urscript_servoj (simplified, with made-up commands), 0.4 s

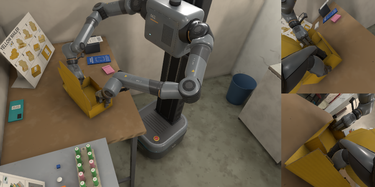R joints 29 66 -43 103 94 -46 -72, 562 -231 840, 34 0 -94, 1 100 1, 0, tips 16 39 123, 24 51 125, 6 53 124, -13 40 60. L joints 56 44 -71 102 79 -51 -33, 518 0 842, 12 9 -99, 7 99 9, 4, tips 17 -42 122, 25 -64 123, 6 -62 122, -14 -44 57. Torso joints 673. Base. Camera 908 673 1743, -48 -49 -72, -75 66 5
right: servoj([0.5029, 1.1546, -0.7584, 1.7974, 1.6458, -0.8085, -1.2579])
right: rq_move(255)
right: set_thumb([0.016, 0.039, 0.123])
right: set_index([0.024, 0.051, 0.125])
right: set_middle([0.006, 0.053, 0.124])
right: set_ring([-0.013, 0.040, 0.060])
left: servoj([0.9772, 0.7681, -1.2441, 1.7819, 1.3717, -0.8922, -0.5779])
left: rq_move(245)
left: set_thumb([0.017, -0.042, 0.122])
left: set_index([0.025, -0.064, 0.123])
left: set_middle([0.006, -0.062, 0.122])
left: set_ring([-0.014, -0.044, 0.057])
set_torso([0.673])
set_base([0.000, 0.000, 0.0000])

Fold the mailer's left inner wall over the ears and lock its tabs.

right: servoj([0.4817, 1.1449, -0.7645, 1.7938, 1.6215, -0.7699, -1.2800])
right: set_thumb([0.021, 0.067, 0.110])
right: set_index([0.023, 0.034, 0.117])
right: set_middle([0.006, 0.041, 0.117])
right: set_ring([-0.013, 0.041, 0.057])
left: servoj([0.9678, 0.7515, -1.2509, 1.7478, 1.3858, -0.8868, -0.5954])
left: rq_move(255)
left: set_thumb([0.020, -0.062, 0.114])
left: set_index([0.025, -0.060, 0.122])
left: set_middle([0.006, -0.057, 0.120])
left: set_ring([-0.014, -0.043, 0.056])
set_torso([0.672])
set_base([0.000, 0.000, -0.0002])
